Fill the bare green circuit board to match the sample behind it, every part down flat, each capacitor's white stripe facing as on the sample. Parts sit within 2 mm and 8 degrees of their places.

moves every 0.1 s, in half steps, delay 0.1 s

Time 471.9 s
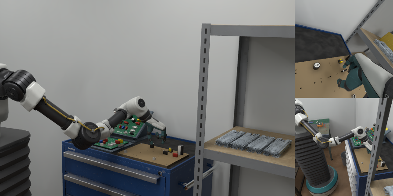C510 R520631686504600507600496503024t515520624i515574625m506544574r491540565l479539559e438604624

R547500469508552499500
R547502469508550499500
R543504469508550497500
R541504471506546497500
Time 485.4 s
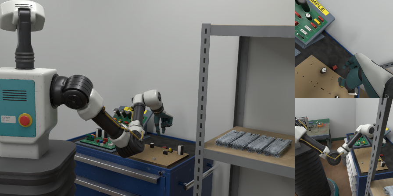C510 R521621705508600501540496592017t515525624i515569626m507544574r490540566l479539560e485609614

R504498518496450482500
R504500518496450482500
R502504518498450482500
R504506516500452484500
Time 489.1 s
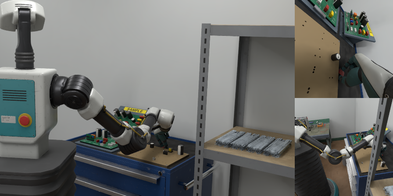C510 R526644715532592521453496588006t514531625i516562626m507544574r490540566l479539560e486607615

Rt502508497i501493497m500500498r500501498l500501498
Rm500500497r500500497l501500497
Rt502509498i501492498m500500497r500500497l501500497
Rt502508499m500500497r500500497l501500498
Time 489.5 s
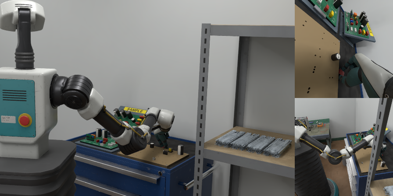C510 R526644715532592521453496588005t514532624i516561625m507544572r490540564l479539557e486607615

Rt502509498m500500497r500500497l500500498
Rm500500497r500500497l500500498
Rm500500497r500501498l500501498
Rm500500497r500501498
hold
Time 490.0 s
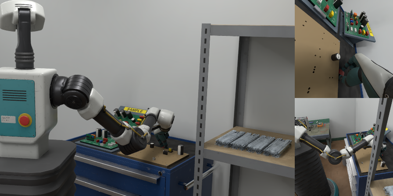C510 R526644715532592521453496588005t514532625i516561626m507544566r491541559l479540554e486607615

hold
R498490498
R496482498
R493472495t501507498i501493498r499501499l500501499
R488464485t501506499i501494499r499501500
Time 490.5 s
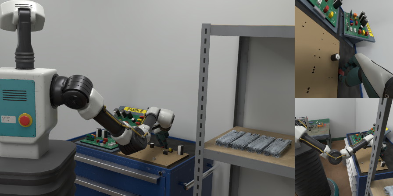C510 R525641714532592521453496588005t515532625i516561626m507544566r490541559l479541553e487607614

R477464470m500500501r500500501l500500501
R461470454
R449480441m500500502
R442486434
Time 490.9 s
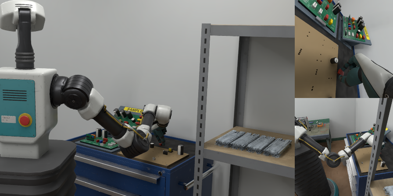C510 R520636708532592521453496588005t515532625i516561626m507544567r490541560l478541554e491610603

R442494432
R444498432498500500500t501507498i501493498
R447502438t501508498i501492498m500500499
R454502449i501491497l500500499
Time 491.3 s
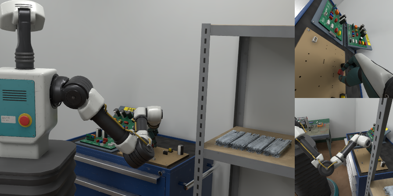C510 R507636692532592521454496588005t515533625i516561626m507544568r490541560l478541554e495611586

R463506462m500500498r499501499
R473508473500498500500i500493498
R484510484t500506498i500494498
R491508491m500500501r500500501l501500501
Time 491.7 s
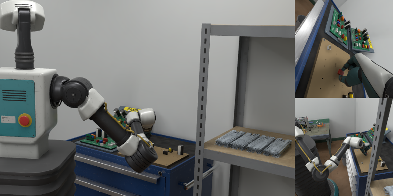C510 R502637686532592521453496588005t515532625i515561626m507544566r490542559l478541553e496610578

hold
R498502500r500499501
hold
hold
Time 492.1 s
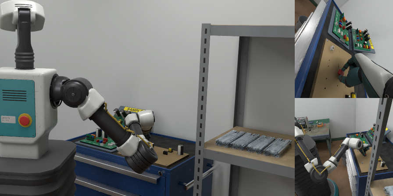C510 R501639685532592521453496588006t514532625i515561626m507544567r490542560l479541554e496611577

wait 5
R496498500
hold
hold
hold
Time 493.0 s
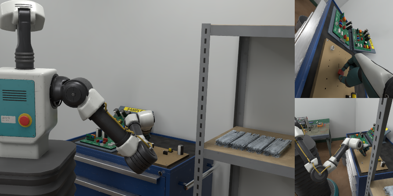C510 R501639685532592521453496588006t514532625i515561626m507544567r490541560l479541554e496611577

R498500502
R498504502
R498506500498502500500
R498504500
R498502500500500500500
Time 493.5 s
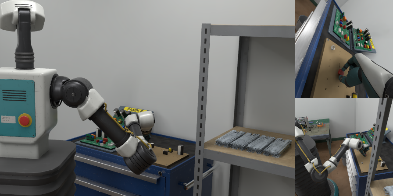C510 R501640686532593520453497588006t514532625i515561626m507544567r490541560l479541554e495612578

R498502500
hold
hold
Rt500503499i500497499
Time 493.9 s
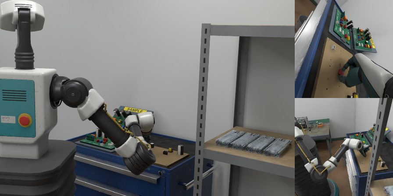C510 R501641686532593520453497588007t514531624i515562626m507544567r490541560l479541554e495612578

Rt501500500i500499500
Rt500498500i500502500
Rt500496500i499504500
Rt501491500i500508499m500500502r500500501l500500501
Rt502491500m500499503r500500502l500500502
Rt502491500i500504500m500498504r500500503l500500503
Rt502494500m499499504l500500502
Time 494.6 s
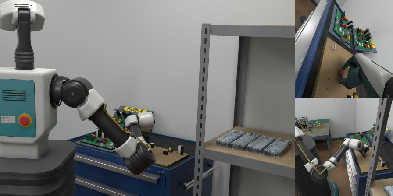C510 R501641686532593520453497588016t514525624i515569625m507544570r490541562l478540556e495612578

Rt502495500r500500502l500500502
Rr500500502
R498496500t502498501m500501502
R498494500t502499501l501499501
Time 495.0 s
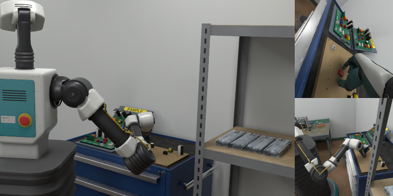C510 R502641686532593520453497588020t515521624i515570626m506543573r490541565l478540558e495612578

R496488500r500499501
R496482500t501501501
R496474500t499503500
R498470500t499503500
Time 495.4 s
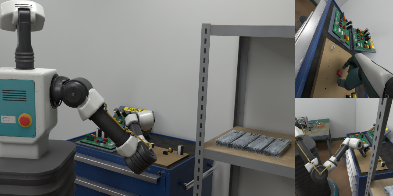C510 R501637686532593520453497588019t516522625i515570626m506543574r490540566l479539559e496611578

R498472500
R498476500t499502500
R498484500
hold
